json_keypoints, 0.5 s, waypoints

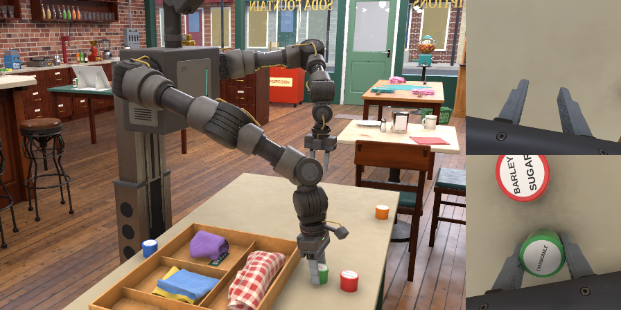R 682 -262 16, 16 0 -99, 0 -100 0, 46. L 505 270 152, 0 0 -100, 100 0 0, 40. Base. Camera 1000 -1350 657, -45 85 -26, 88 47 0
{"right": {"points": [662.1, -261.6, 134.4, 681.9, -228.7, 16.0, 682.0, -294.7, 16.1]}, "left": {"points": [505.7, 270.0, 272.0, 535.0, 270.0, 151.9, 475.2, 270.0, 152.2]}, "base": [0.0, 0.0, 0.000]}

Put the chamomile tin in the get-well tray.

{"right": {"points": [654.2, -274.3, 198.3, 674.0, -243.7, 79.9, 674.3, -305.3, 80.0]}, "left": {"points": [505.6, 269.9, 272.1, 535.0, 269.8, 152.0, 475.2, 269.8, 152.2]}}
